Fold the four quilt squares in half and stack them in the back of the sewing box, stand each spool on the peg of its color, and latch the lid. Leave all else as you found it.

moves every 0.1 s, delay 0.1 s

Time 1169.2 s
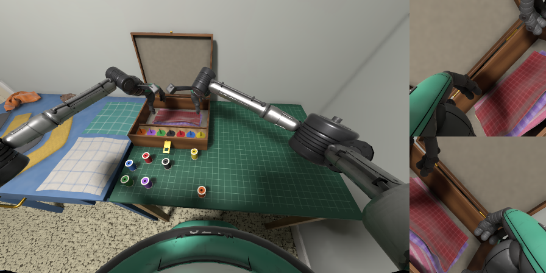C553 R494604371500600506484494598059t515510624i521584625m504584626r487584622l473585610e570564294 L449606375500600506470506405063t515492624i524415626m506413625r490460566l479461560e395559277 E500548

R531491492499500500500e529497493 L519496491499501500500i500501500m500501500
R531493491498501500500 L519497491499502500500t500493500i500504500m500502500r500500499l500500499
R531493491 L519497492499502500500t500499500i500501500m500501500r500499500l501500500
R530495490498500500500 L520499492t500494500i500503500m500504500r500500499l500500499
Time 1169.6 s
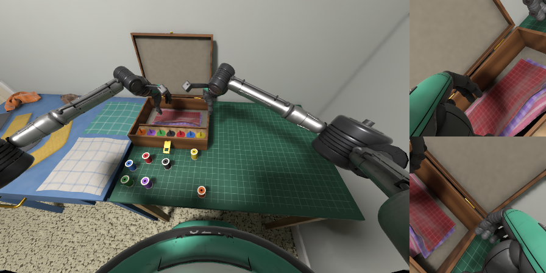C553 R508600367500600505484495599060t515509624i521584625m504585626r487585622l472587610e582563290 L457605371500600504467504406055t515487624i524417625m506417625r490460566l478461559e397560278 E500548

R530495490 L520499492499501499500t500502500i500500499m500501500r500500501l500500501
R531496490499501500500 L520500492499501500500i500500499
R531497490 L519500491499501500500i500499500m500499500
R531496490499501500500 L519500491499501500500m500499500
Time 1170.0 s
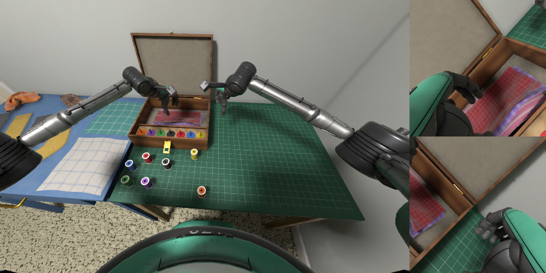C553 R520599363500600504485496599060t515509624i521584625m504585626r487585622l472587610e591563285 L464605368500600503466503406053t515487624i524418625m506419625r490460566l478461560e399561279 E500548

R530497489 L520500491499501500500
R531497488e525492483 L520500491499501500500
R531497488499500500500e524490483 L520500491
R531497488498501500500 L520500492499501500500
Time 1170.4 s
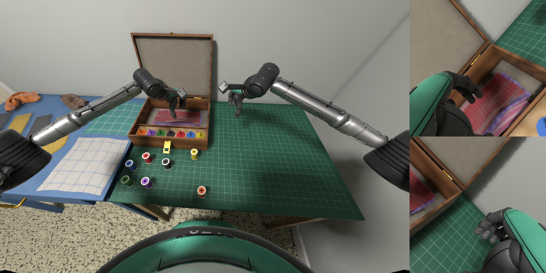C553 R533598359500600503486497599060t515509624i521584625m504585626r487585622l472587610e602561278 L473605364501600502464502407055t515488624i524418625m506418625r490460566l478461560e402563281 E500548

R530498487 L520501491
R530498487 L520501491500501500500
R530498487 L520501491500501500500
R529499487499501500500 L519501491499501500500e508500506
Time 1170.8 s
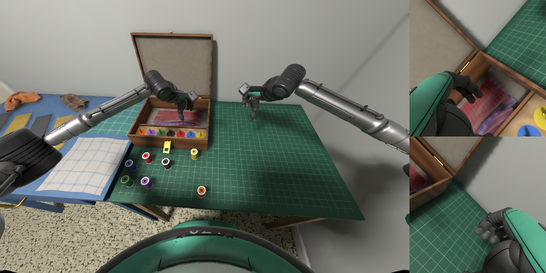C553 R547596353500600502487498599060t515509624i521584625m504585626r487585622l472587610e611557269 L482605360500600501463501407055t515488624i524418625m506418625r490460566l478461560e405564283 E500548

R526499488499501500500 L517502492499501500500
R521500490 L514501494
R515499493 L510501496
R509499496 L506500497
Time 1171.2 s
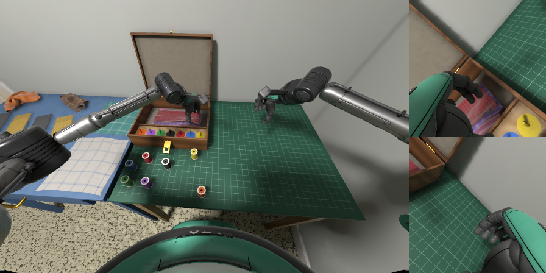C553 R558596348500600501487499599060t515509624i521584625m504585626r487585622l472587610e618553260 L489606356500600500462500407055t515488624i524418625m506418625r490460566l478461560e408565285 E500548

hold
L500500500500501500500
R500500500
hold
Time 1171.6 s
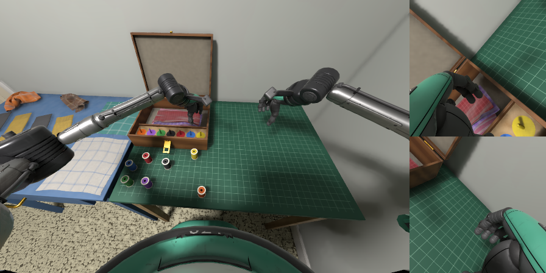C553 R560596347500600501488499599060t515509624i521584625m504585626r487585622l472587610e620552258 L491606356500600500461500408055t515488624i524418625m506418625r490460566l478461560e410565286 E500548

B496500500
B484500500
B468500500
B456500500
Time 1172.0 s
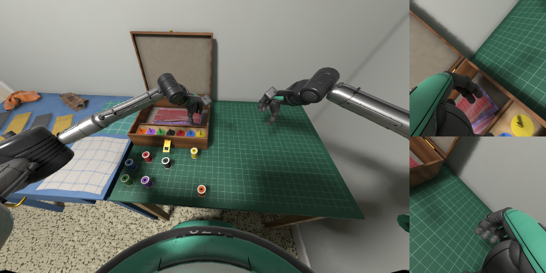C553 R560597346500600500488500599060t515509624i521584625m504585626r487585622l472587610e619552253 L491607355500600499461499408055t515488624i524418625m506418625r490460566l478461560e409565281 E500548

B451500500
B452500500
B459500500
R500503505499500500500 B473500500
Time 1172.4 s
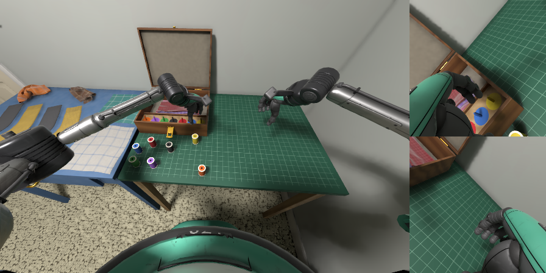C552 R560595347500600501488499599060t515509624i521584625m504585626r487585622l472587610e620552257 L491605356500600501461501408055t515488624i524418625m506418625r490460566l478461560e409565285 E500548

B489500500
hold
hold
hold
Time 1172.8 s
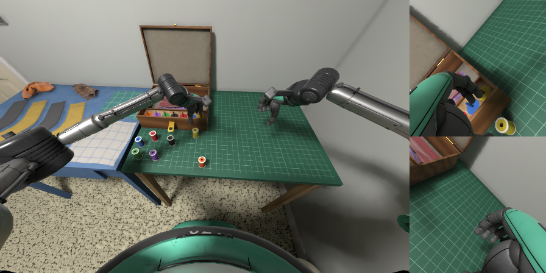C553 R560596347500600501488499599060t515509624i521584625m504585626r487585622l472587610e620552258 L491606356500600500461501408055t515488624i524418625m506418625r490460566l478461560e409565286 E500548

hold
hold
hold
hold
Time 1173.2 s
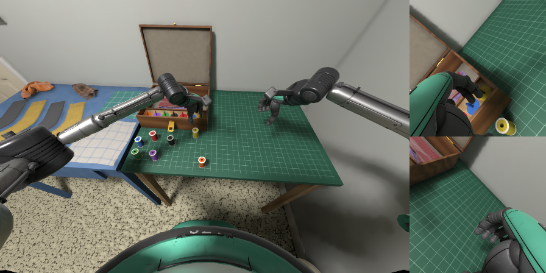C553 R560596347500600501488499599060t515509624i521584625m504585626r487585622l472587610e619552258 L491606356500600500461500408055t515488624i524418625m506418625r490460566l478461560e409565286 E500548

hold
hold
L500499499500497500500t500496500i500503500m500503500
L500499499500494500500i500502500m500502500r500500499l501500499
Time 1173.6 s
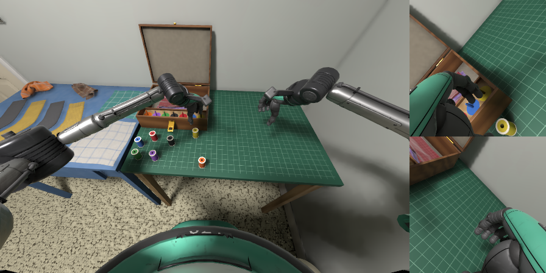C553 R560596347500600500488500599060t515509624i521584625m504585626r487585622l472587610e619552258 L491606356500600500462500408055t515488624i524418625m506418625r490460566l478461560e410565286 E500548

L500500499500492500500t501491500i500504500m500504500r500500497l501500498
L499501499500489500500t500499500i500501500m500501500r500500499l501500500
L500501500500486500500t500495500i500504500m500503500l500500499
L500501499500484500500t500503500i500501500m500501500r500500501l500500501
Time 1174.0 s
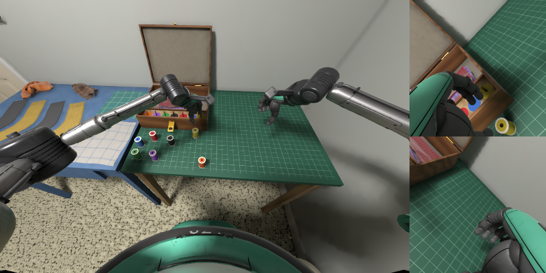C553 R560596347500600500488500599060t515509624i521584625m504585626r487585622l472587610e619552258 L490606356501600500476500403046t515483624i524421625m506421625r490460565l479461559e412566286 E500548

L500502499500483501500t500502500r500500501
L500502499500483501500i500499500m500499500
L500503499500483500500
L500503499500483500500
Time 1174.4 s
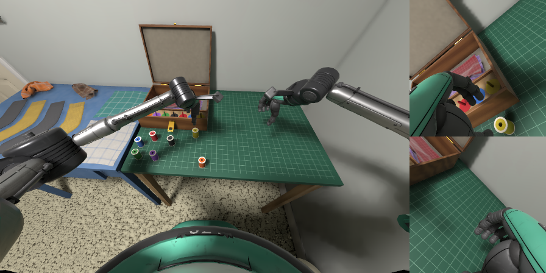C553 R560596347500600501488499599060t515509624i521584625m504585626r487585622l472587610e619552258 L490607355501600500501500400047t515484624i524422625m506422625r490460566l479461560e416569287 E500548

L499503500500483501500
L500503500500483501500
L500504499500483500500e514501505
L500504499500483500500
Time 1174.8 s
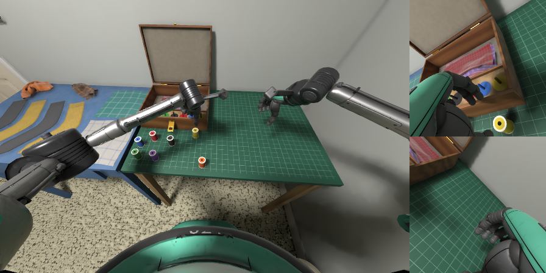C553 R560596347500600501488500599060t515509624i521584625m504585626r487585622l472587610e619552258 L490608355500600500527500404048t515484624i524422625m506422625r490460566l479461560e422570289 E500548

L500504500500483501500
L500505500499483501500
L500505500499483500500
L500504500500483500500
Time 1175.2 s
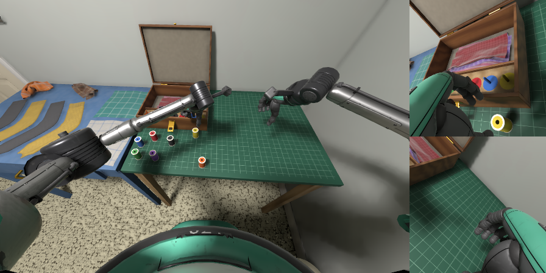C553 R560596347500600501488499599060t515509624i521584625m504585626r487585622l472587610e619552258 L490611355500600500551500414048t515484624i524422625m506422625r490460566l479461560e430572290 E500548

L500504499500484501500
L500505499500484501500
L500507500500483500500
L500507500500483500500
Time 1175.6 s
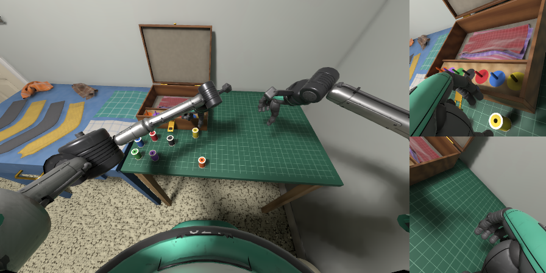C553 R560596347500600501488499599060t515509624i521584625m504585626r487585622l472587610e619552258 L490613355500600500571500430048t515484624i524422625m506422625r490460566l479461560e437573291 E500548

L500508500500483500500
L500509500500483500500
L500510501500483501500
L500510501500484501500e518497502
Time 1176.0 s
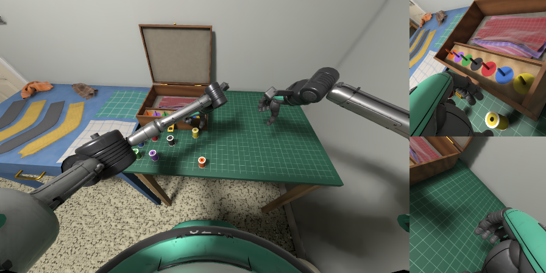C553 R560596347500600501488499599060t515509624i521584625m504585626r487585622l472587610e619552258 L490617355500600500587500451048t515484624i524422625m506422625r490460566l479461560e445574290 E500548

L501509501500485500500
L500508501500487500500
L500506500500490500500
L500504500500493500500
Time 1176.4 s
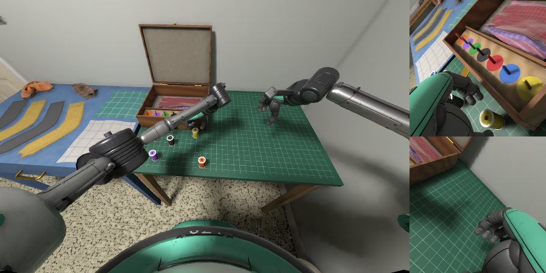C553 R560596347500600500488500599060t515509624i521584625m504585626r487585622l472587610e619552258 L490621356500600500595500470048t515484624i524422625m506422625r490460566l479461560e452572291 E500548

L500502500
hold
hold
L500500499
L499501498
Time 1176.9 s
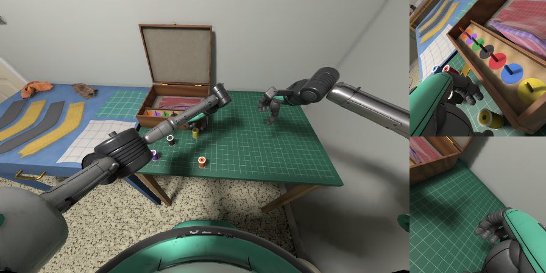C553 R560596347500600501488499599060t515509624i521584625m504585626r487585622l472587610e619552258 L490621356500600500597500474048t515484624i524422625m506422625r490460566l479461560e453572291 E500548

L498502498501500500500
L497503498
L497504498
L498505498
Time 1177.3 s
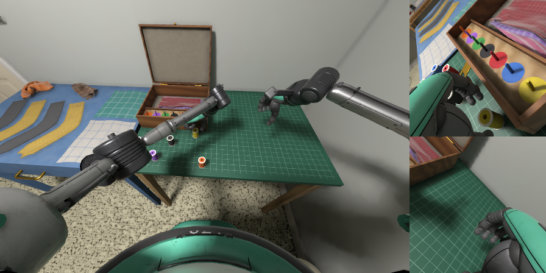C553 R560596347500600500488499599060t515509624i521584625m504585626r487585622l472587610e619552258 L490622355500600500597500474048t515484624i524422625m506422625r490460566l479461560e452573290 E500548

L499505499
L499506499
L500506499
L500505500
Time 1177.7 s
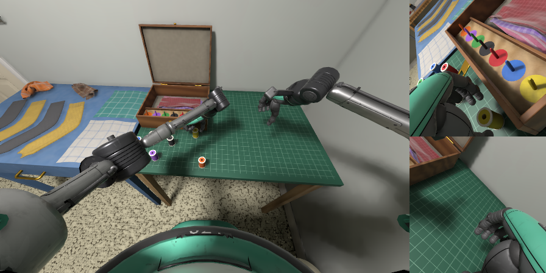C553 R560596347500600500488500599060t515509624i521584625m504585626r487585622l472587610e619552258 L489625355500600500597500474048t515484624i524422625m506422625r490460566l479461560e451575289 E500548

L500505500
L499505500
L500505500
L500504500
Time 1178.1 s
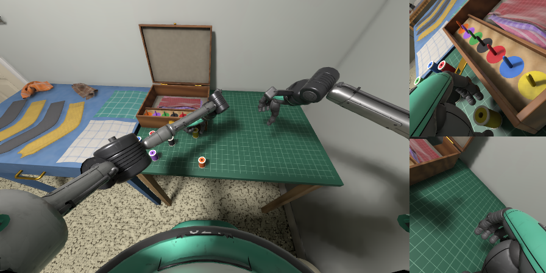C553 R560596347500600501488499599060t515509624i521584625m504585626r487585622l472587610e619552258 L489627355500600500597500474048t515484624i524422625m506422625r490460566l479461560e452575289 E500548

L500503500
hold
hold
hold
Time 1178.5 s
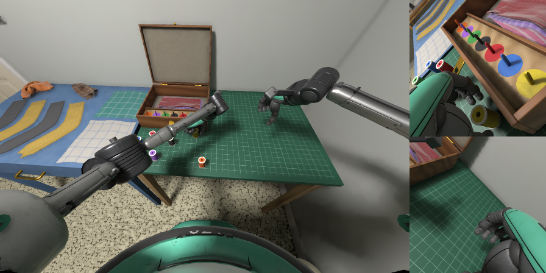C553 R560596347500600501488499599060t515509624i521584625m504585626r487585622l472587610e619552258 L489629355500600500597500474047t515484624i524422625m506422625r490460566l479461560e452575289 E500548

Lt500497500i500503500m500503500
Lt500495500i500505500m500505500
Li500505500
Lt500496500i500505500m500505500
Lt500496500i500505500m500505500
Li500505500m500505500
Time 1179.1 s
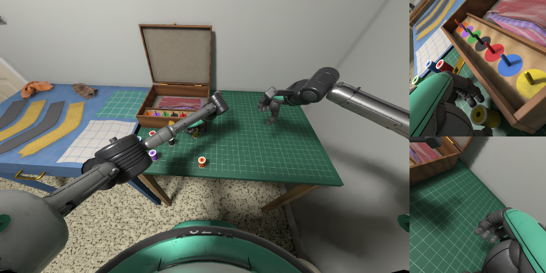C553 R560596347500600501488499599060t515509624i521584625m504585626r487585622l472587610e619552258 L489629355500600500597500474036t515479624i524428625m506428625r490460566l479461560e452575289 E500548

Lt500496500i500505500m500505500
Lt500496500i500505500m500505500
Lt500496500i500505500m500505500
Lt500501500i500505500m500505500
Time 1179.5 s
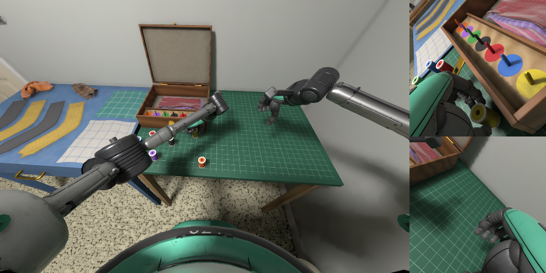C553 R560596347500600501488499599060t515509624i521584625m504585626r487585622l472587610e619552258 L489629355500600500597500474026t515475624i524434625m506434625r490460566l479461560e452575289 E500548

Lt500501500i499500500m500505500
Lt500497500i500501500m501500500
Lt501487498i499504499m500502499r500500499l500500499
Lt501481496i499508498m500504498r500500497l500500497
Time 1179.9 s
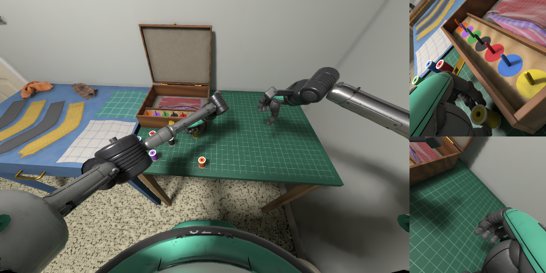C553 R560596347500600501488499599060t515509624i521584625m504585626r487585622l472587610e619552258 L489629355500600500597500474025t515476625i524435626m506437626r490460566l479461560e452575289 E500548

Lt501486497i499507498l501500497
Lt501486496i499509497m500506497r500500497
Lr500500497l501499497
hold
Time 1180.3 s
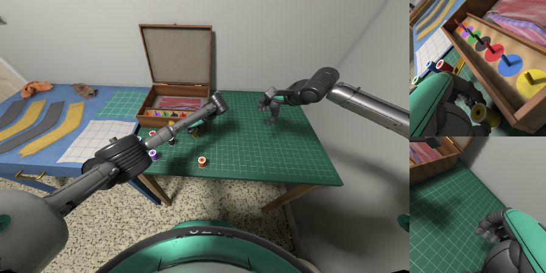C553 R560596347500600501488500599060t515509624i521584625m504585626r487585622l472587610e619552258 L489629355500600500597500474022t515474625i524436626m506437625r490460563l479461556e452575289 E500548

Lr500500497l500500498
Lr500500497l500500498
hold
L500499500
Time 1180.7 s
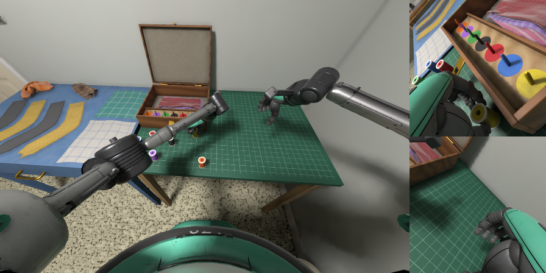C553 R560596347500600501488499599060t515509624i521584625m504585626r487585622l472587610e619552258 L489629355500600500597500474022t515474624i524436625m506438625r490460559l479460553e452575289 E500548

L500496500r500499498l500499498
L500491499
L500485500
L500480500t502486496r499499499l500499499e495492506
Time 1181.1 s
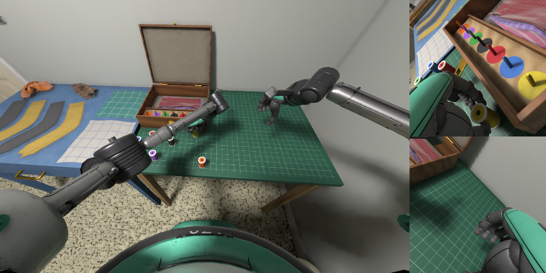C553 R560596347500600500488500599060t515509624i521584625m504585626r487585622l472587610e619552258 L489625355500600501597500474022t515474624i524436625m506438625r491459557l479459551e451575289 E500548

L500476501500503500500e488484511
L500473501499507500500e483478514
L500472502499510500500t502485496r500498499e483479512
L501473503500513500500t502483495i498509497m499506498e485483508
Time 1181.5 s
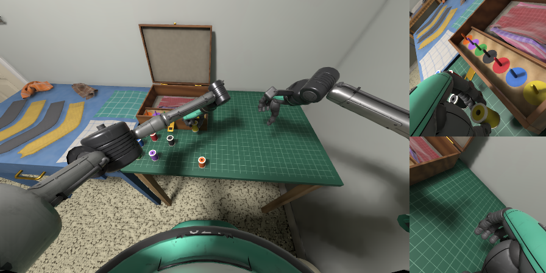C553 R560596347500600500488500599060t515509624i521584625m504585626r487585622l472587610e620552258 L489614355500600500594500466022t516474624i524436625m506438625r490458556l478458551e445567294 E500548

L502478504500514499500t501485496m499505498e486485506
L502484505499515499500t501486497i499508498e487485506
L502490506499515500500e488489505
L502492508500515500500e490493503
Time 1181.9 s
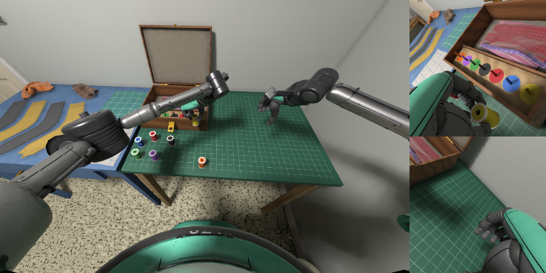C553 R560596347500600501488499599060t515509624i521584625m504585626r487585622l472587610e619552258 L490607358500600500584500446022t516474624i524436626m506438625r490457556l478458550e439561297 E500548

L503493509500516500500e491494501
L503493510501516500500e491494501
L504494510501516499500
L504495510500515499500
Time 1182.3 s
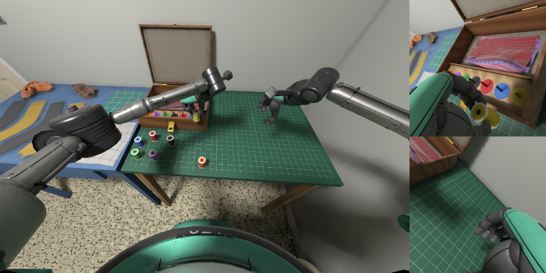C553 R560596347500600501488499599060t515509624i521584625m504585626r487585622l472587610e619552258 L491605361500600500571500429022t516473624i524436626m505438625r490457556l478458550e436559297 E500548

L503496511500515500500
L503497511500516500500
L503498510500516500500
L503499510501515499500t501485496i498510497
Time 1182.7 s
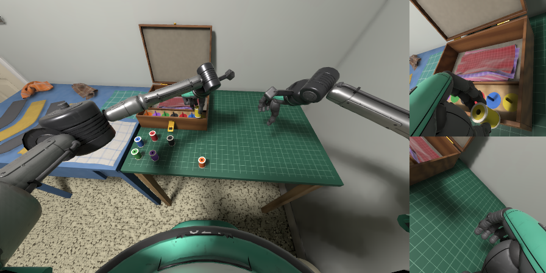C553 R560596347500600501488499599060t515509624i521584625m504585626r487585622l472587610e619552258 L493603366499600500549500413022t516473624i524436626m505438625r490457556l478458550e433557297 E500548

L503500510501515499500t501486496i498509497
L503500510501516500500
L503500510502516500500t501484496i498510497
L503500510502515500500t501486497m501504499
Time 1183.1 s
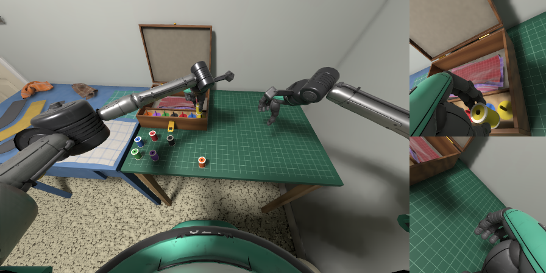C553 R560596347500600501488499599060t515509624i521584625m504585626r487585622l472587610e619552258 L494603371500600501527501404022t515473624i524436625m505438625r490457556l478458550e430557297 E500548

L503501510501515500500t501485496m501505498
L503502510501515500500t501486497i499509498m500504499
L503502509501514499500t502484496i498510497m500505498
L502502508501512499500t502482495i498511497m500506498
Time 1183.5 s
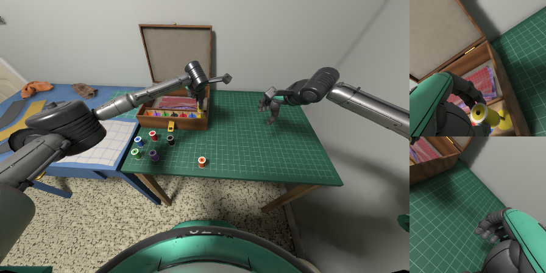C553 R560596347500600501488499599060t515509624i521584625m504585626r487585622l472587610e619552258 L496604375499600502508502400022t515473624i524436626m506437625r490457556l478458550e429557297 E500548

L501502506501509500500t502481494i498512496m500507497
L501501503501506500500t501487496i499510497m500505498
L501500501
hold
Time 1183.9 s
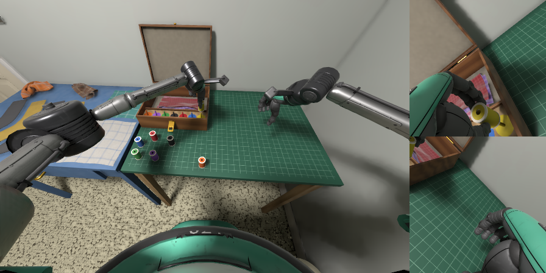C553 R560596347500600500488500599060t515509624i521584625m504585626r487585622l472587610e619552258 L496605377500600503495503400022t515474624i524436626m506438625r490457556l478458550e428557297 E500548

Li498509497
hold
hold
L499501500
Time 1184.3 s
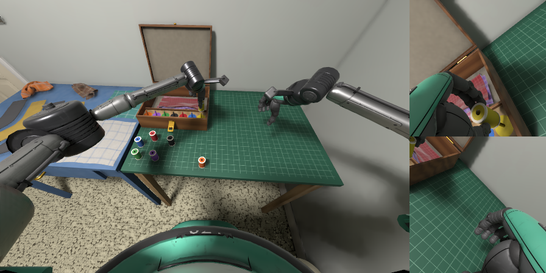C553 R560596347500600500488500599060t515509624i521584625m504585626r487585622l472587610e619552258 L497605377500600503496503400022t515474624i524436625m506438625r490457556l478458550e428557297 E500548

L499502500
L499503500500500499500
L499503500
L498504499501501499500
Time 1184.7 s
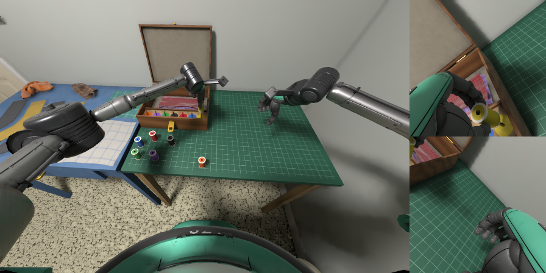C553 R560596347500600500488500599060t515509624i521584625m504585626r487585622l472587610e619552258 L496606377501600503496503400022t515474624i524436625m506438625r490457556l478458550e427558296 E500548

L498505499
L498505499500500499500
L499504500
L499503500500500499500
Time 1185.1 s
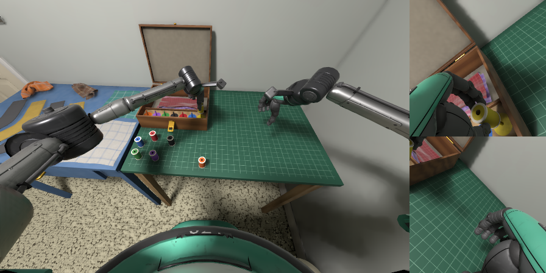C553 R560596347500600501488499599060t515509624i521584625m504585626r487585622l472587610e620552258 L495608377502600504495504400022t515474624i524436625m506438625r490457556l478458550e426559295 E500548

L500502500
hold
Lt502486497m500504499
hold
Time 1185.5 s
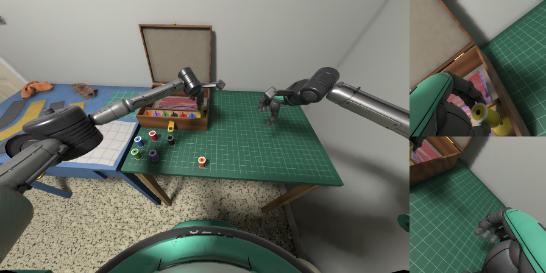C553 R560596347500600500488500599060t515509624i521584625m504585626r487585622l472587610e619552258 L495609377503600504495504400022t515474624i524436625m506438625r490457556l478458550e426559295 E500548

hold
hold
L500500499
hold
L500501500501500501500
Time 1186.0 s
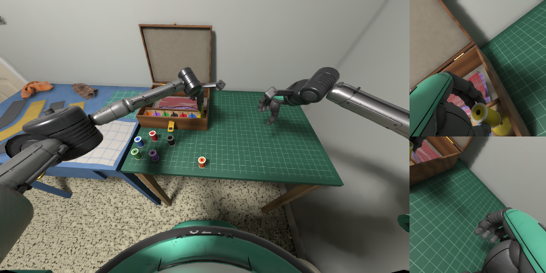C553 R560596347500600500488500599060t515509624i521584625m504585626r487585622l472587610e619552258 L495609377503600504495504400022t516474624i524436625m506438625r490457556l478458550e426559295 E500548

L500501500501500502500
L501502499500500503500
L501502499
L500502500
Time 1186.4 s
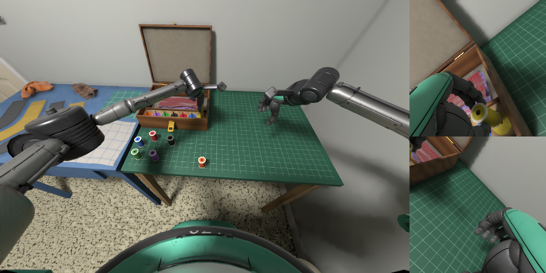C553 R560596347500600500488500599060t515509624i521584625m504585626r487585622l472587610e619552258 L496610377500600504495504400022t516474624i524436625m506438625r490457556l478458550e427559296 E500548

L499503500
L500503500
L500503500
L500503500
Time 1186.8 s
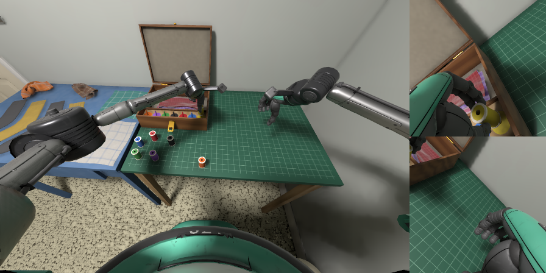C553 R560596347500600501488499599060t515509624i521584625m504585626r487585622l472587610e620552258 L496611377500600504495504400022t516474624i524436625m506438625r490457556l478458550e427560295 E500548

L499503500
L499502500
L500503500
L500503500
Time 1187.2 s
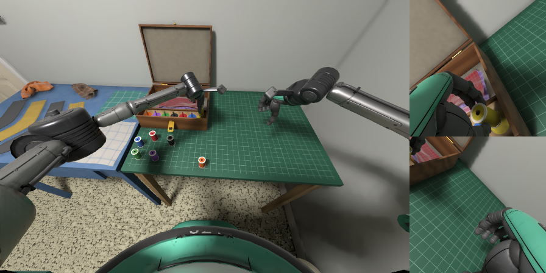C553 R560596347500600501488499599060t515509624i521584625m504585626r487585622l472587610e619552258 L495612377500600504495504400022t516474624i524436625m506438625r490457556l478458550e427560295 E500548

L500503500
hold
L500501500
L500501500
